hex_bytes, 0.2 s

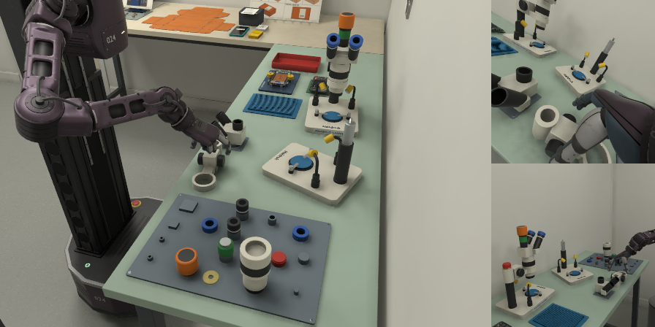R -95 588 885, 5 96 29, 98 0 -19, 81, tips 13 -10 103, 19 88 104, 6 89 105, -9 34 55, -18 33 50. Base. Camera 651, 0 59 81, 100 0 0

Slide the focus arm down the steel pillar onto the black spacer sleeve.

7C88068B3800800800000800800800800800800800800800800800800800800800800800800
